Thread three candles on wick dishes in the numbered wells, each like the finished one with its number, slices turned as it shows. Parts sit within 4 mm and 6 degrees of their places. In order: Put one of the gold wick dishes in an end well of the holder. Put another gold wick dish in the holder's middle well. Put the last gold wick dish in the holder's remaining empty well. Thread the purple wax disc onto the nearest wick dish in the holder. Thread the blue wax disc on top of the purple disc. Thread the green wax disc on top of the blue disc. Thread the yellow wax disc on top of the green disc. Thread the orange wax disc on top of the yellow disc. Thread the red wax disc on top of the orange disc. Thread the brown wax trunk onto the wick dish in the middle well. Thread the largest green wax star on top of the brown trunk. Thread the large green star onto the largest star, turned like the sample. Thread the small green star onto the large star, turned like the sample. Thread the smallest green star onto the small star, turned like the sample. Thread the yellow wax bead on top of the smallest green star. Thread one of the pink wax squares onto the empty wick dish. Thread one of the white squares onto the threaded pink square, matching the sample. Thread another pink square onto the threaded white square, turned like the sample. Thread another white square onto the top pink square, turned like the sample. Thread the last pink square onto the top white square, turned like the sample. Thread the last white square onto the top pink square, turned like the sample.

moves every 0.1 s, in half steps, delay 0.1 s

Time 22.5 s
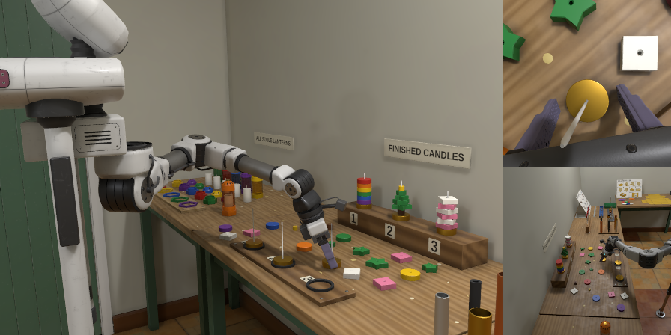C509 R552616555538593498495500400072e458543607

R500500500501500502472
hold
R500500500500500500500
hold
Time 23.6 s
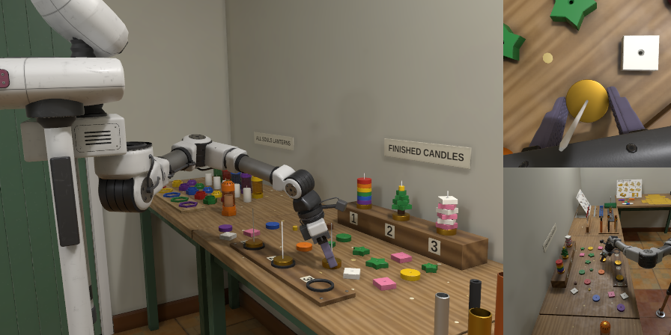C509 R552616555537593498495500400050e458543607

R500458493500498500500
R499442468500492500500
R496438437500486500500
R496450409500480500500
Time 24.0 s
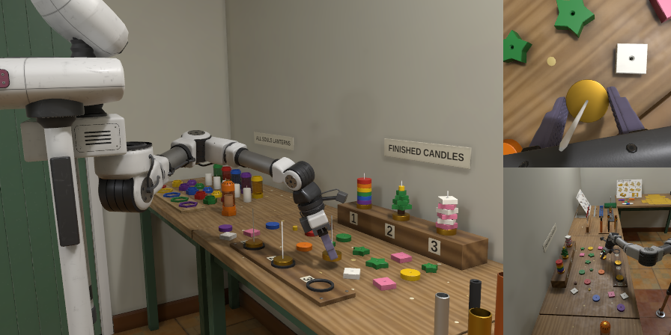C509 R552607550537593500499500400050e461537605

R495466393500476500500
R495480388500478500500
R495486400500480500500
R495492423500486500500
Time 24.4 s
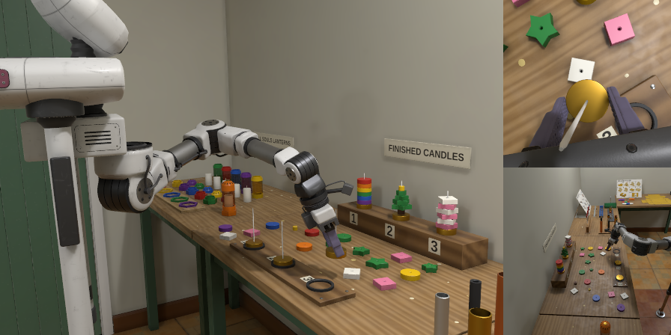C509 R551600527537593506515500401050e477531594

R498494450500492500500
R499498475
hold
hold
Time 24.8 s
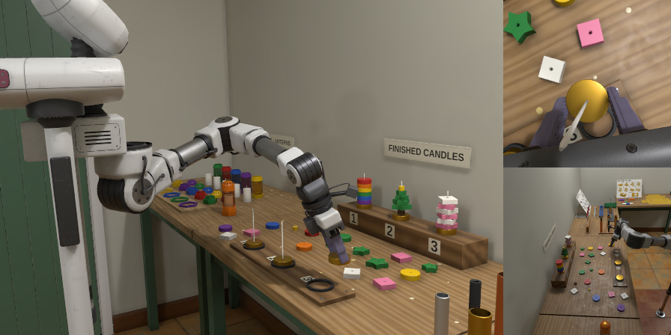C509 R550599518536593508521500402050e482530590

hold
R482510497
R463524492
R452532490
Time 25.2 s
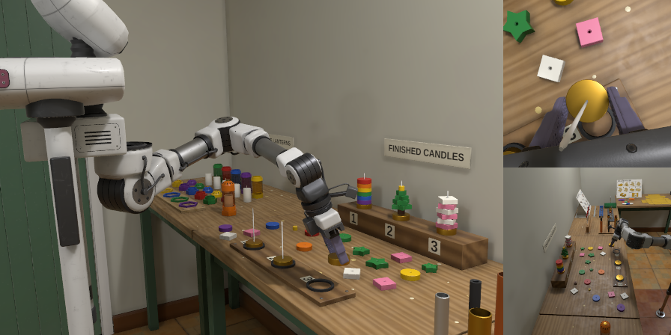C509 R548601518536593508521500402050e482531590

R452534487
R464534491
R481532495
R492526498
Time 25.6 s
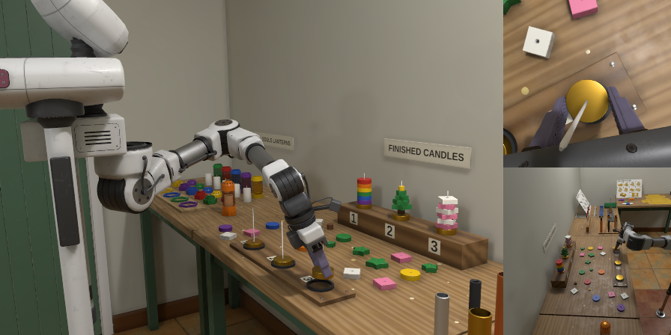C509 R539608516536593508521500402050e482533591

R497518499
R500514500
R500512500500500500514
hold
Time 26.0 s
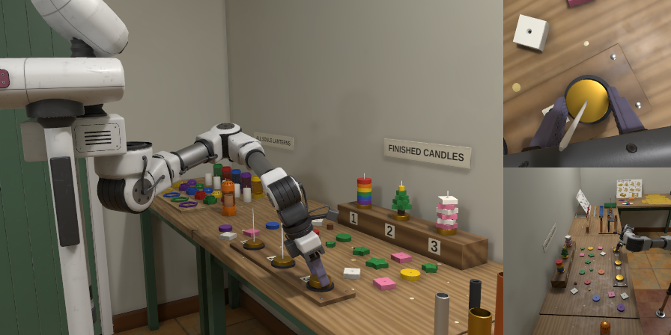C509 R538612515536593508521500402050e482535591

hold
hold
hold
hold
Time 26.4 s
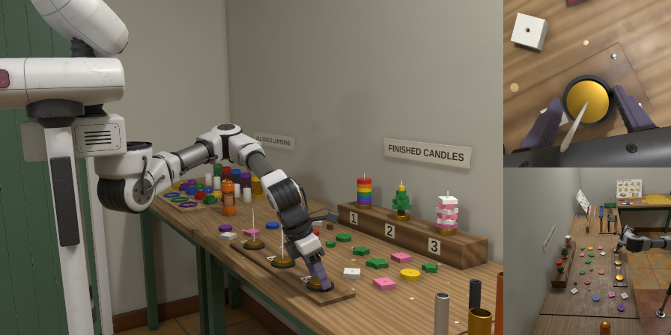C509 R539613515536593508521500402064e482535591

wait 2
R500478500500500500504
R500452500
R500418500
R500396500500498500500
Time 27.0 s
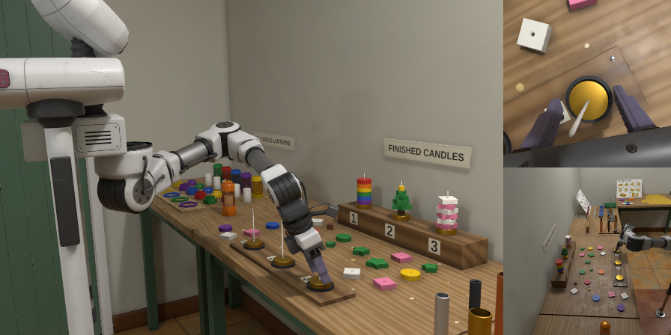C509 R539606515536593508521500402064e480530591

R499392503e477456500
R497404507e483492510
R485434533500498500500e465510531
R470464565e437510546
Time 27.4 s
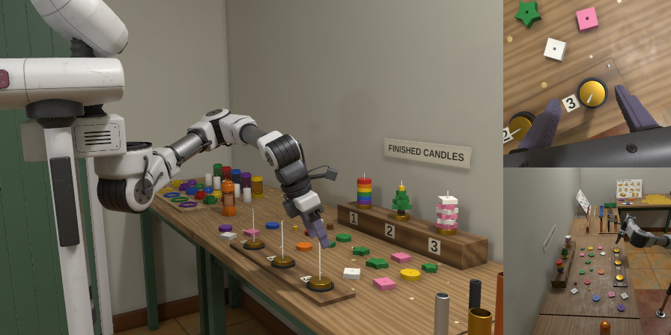C509 R538584517537593508521500402068e474526594

R456484593500498500500
R447496609500496500500
R444502616
R444502616501496502500
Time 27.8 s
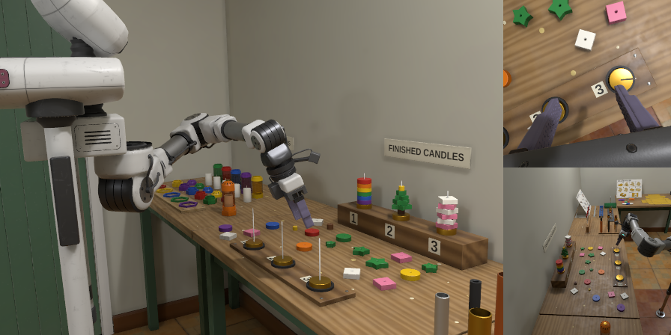C509 R528581538537593509524500403068e450530607

R444500616e360520532
R444500616500496500500e358518517
R444500616e361530507
R444500616501496502500e375538499
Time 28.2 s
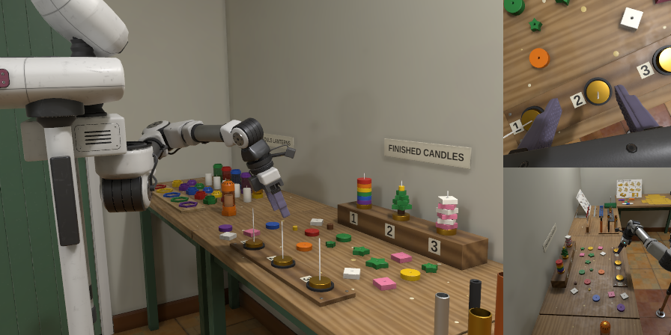C509 R516581563536593510526500403068e419536612

R444500616501496502500
R446502615500496500500
R444500616500496500500
R444500616
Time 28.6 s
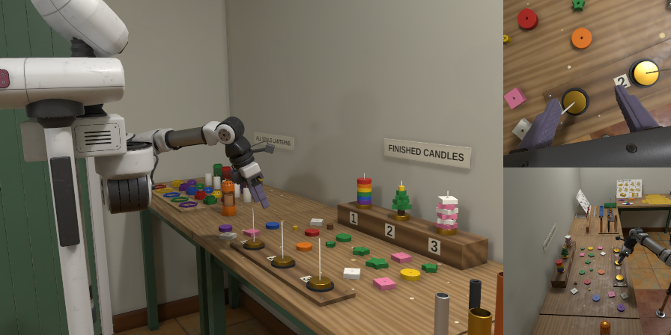C509 R505581585536593510528500404068e400542610

R444502616501496502500
R446508615
R447522612500496500500
R449538608
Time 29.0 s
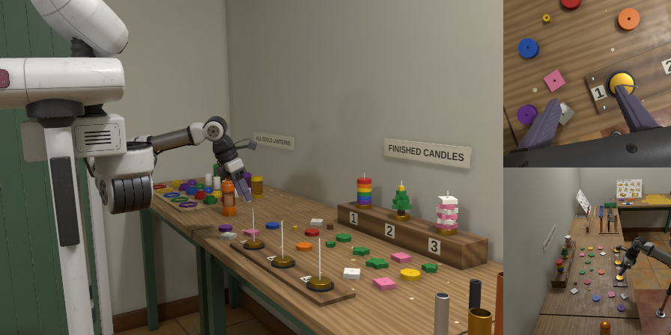C509 R492582613536593511530500405068e382551603

R452556602
R454572594500498500500
R459576583502496499500
R464572576
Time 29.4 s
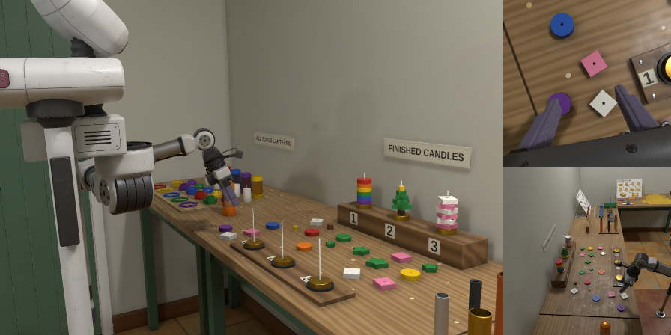C509 R481595635536593511532499405068e376560599

R473556556
R482536536
R493516519
hold
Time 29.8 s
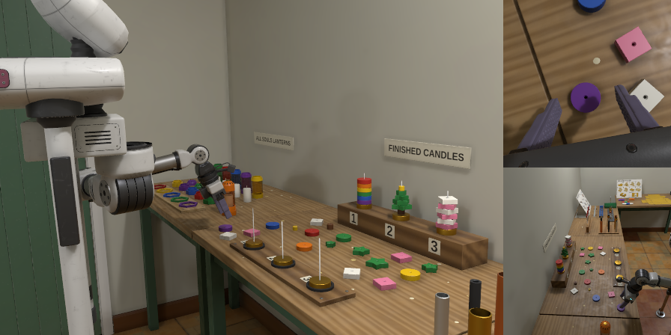C509 R476606646536593512533500406068e375565598

R500500500
hold
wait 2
R500516500
R500532500
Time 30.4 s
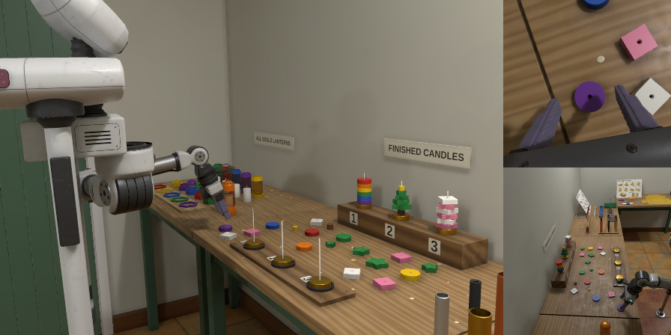C509 R476606646536593513533500406068e375565598

R500542500
R500542500
R500534500
R500522500
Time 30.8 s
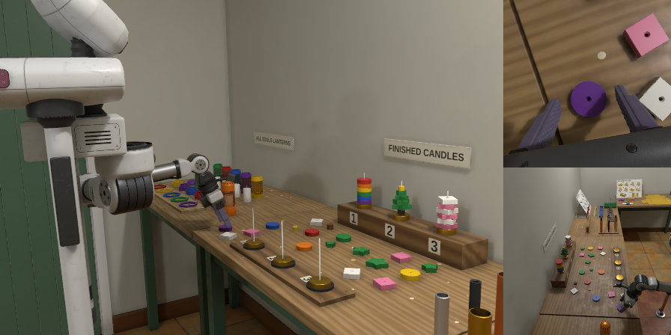C509 R476615646536593512533500406068e375570597

R500512500
hold
hold
R500500500500500500472
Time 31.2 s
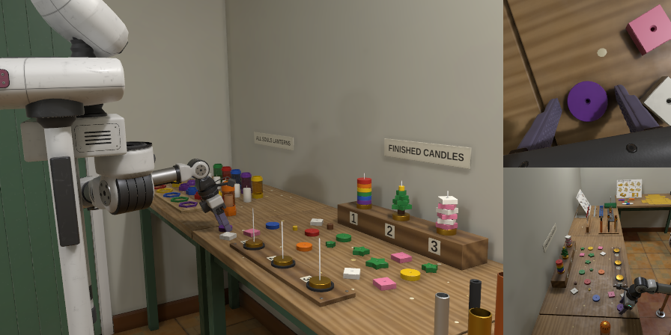C509 R476617646536593513533500406068e375570597

hold
hold
hold
hold
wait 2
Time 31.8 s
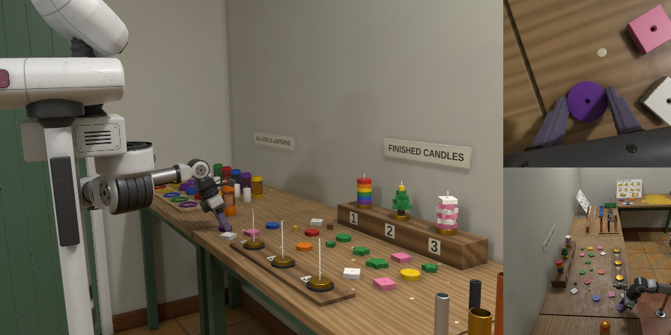C509 R476617646536593513533500406047e375570597

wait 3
R500480500
R502456496
R514434477e505472509
R528422457
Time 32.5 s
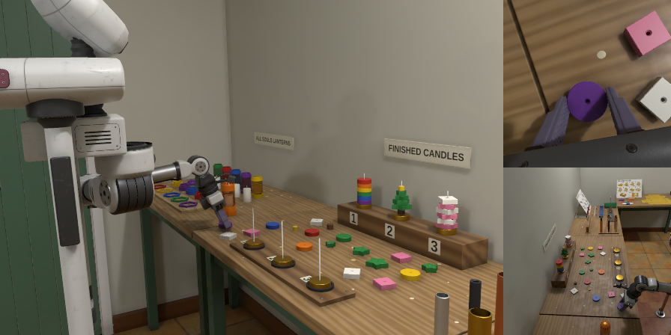C509 R476611645536593513533500406047e375567598

R543426436
R553434421
R557440413
R558440411
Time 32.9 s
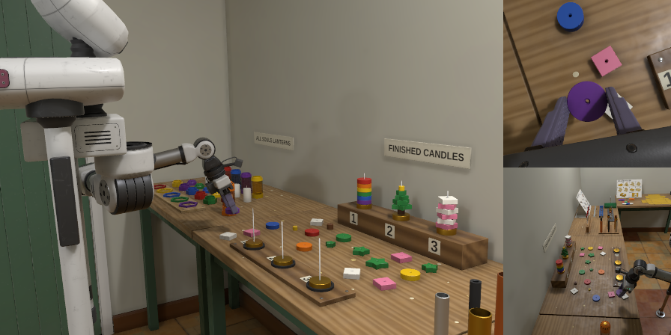C509 R486595631536593513533500406047e380558602

R558442411
R558448411
R557460413498500501500
R553472421
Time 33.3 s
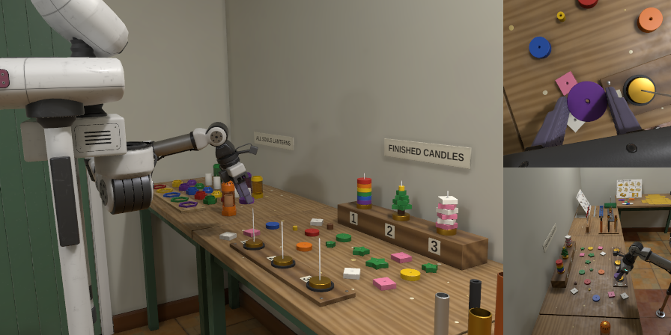C509 R499583611536593513533500406047e391548607

R540484438500500500500
R526492458
R514498480
R506500494
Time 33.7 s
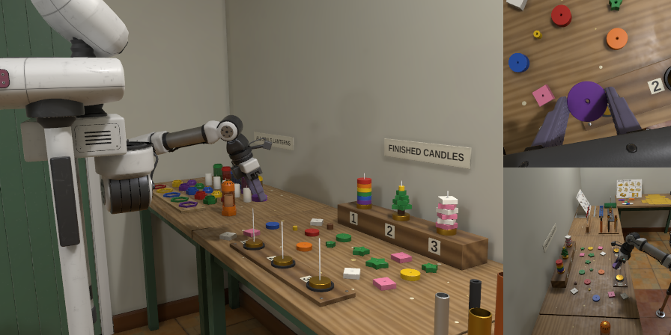C509 R506580599535593513533500406047e399544609

hold
hold
R488502488
R477502474
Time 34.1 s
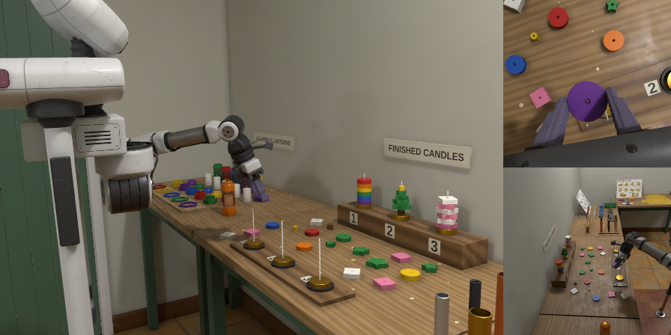C509 R506581598535593512533500406047e398544609

R473504467e482508494
R474508469
R483510480
R491512489
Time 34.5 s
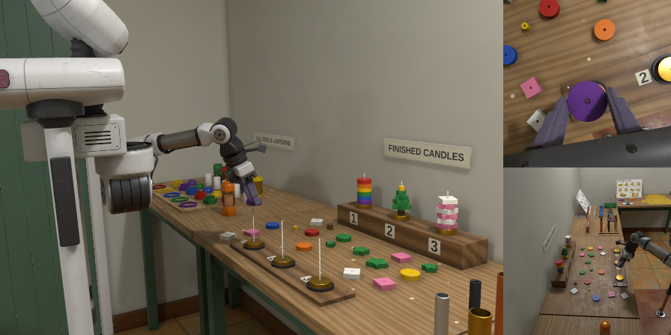C509 R501582592535593513533500406047e395545608

R498516497
R500522500
R500532500
R500546500
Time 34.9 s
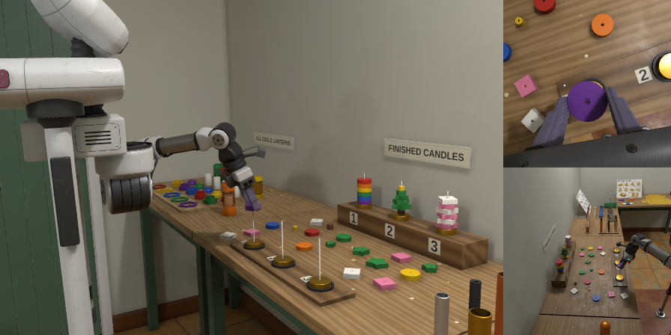C509 R501587591535593512533500406047e394548608

R500564500
R500574500
R498576501
R499570498
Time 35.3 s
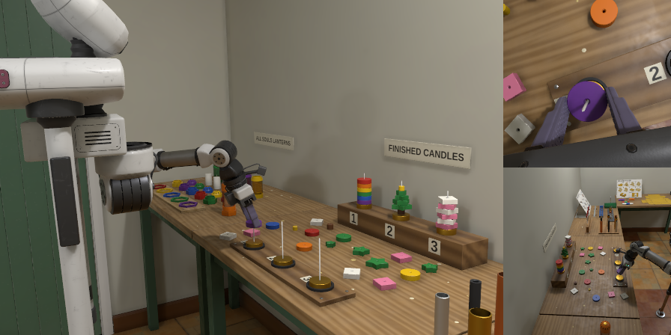C509 R501600591535593512533500406047e393554608

R499550498
R500530500500500500513
R500514500
hold
